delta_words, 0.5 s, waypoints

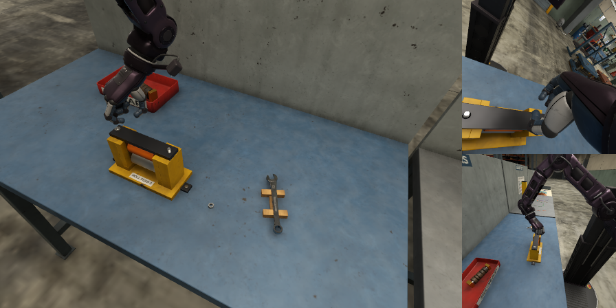R -203 387 460, 0 100 1, -79 0 -61, 11, tips 14 23 90, 14 56 92, 5 36 62, -8 33 55, -18 33 50. Base. Camera 573, 4 72 69, 100 -5 0

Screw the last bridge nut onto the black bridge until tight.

R right 121 down 26 near 71 ccw 45 tipright 1 open 1t500500500i500500500m500500499r500500500l500500501 B500500500
